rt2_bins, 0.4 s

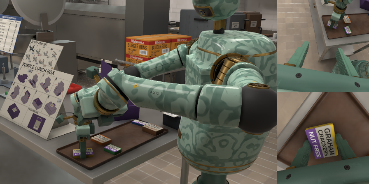R 514 -36 919, 0 0 -100, 21 -98 0, 54. L 443 273 1173, 33 -70 -63, -91 -42 -1, 60. Base. Camera 360 1103 1498, -4 -96 -28, -100 3 4

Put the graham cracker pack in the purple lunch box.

0 120 119 174 128 128 128 141 128 128 128 128 128 128 115 128 128 128
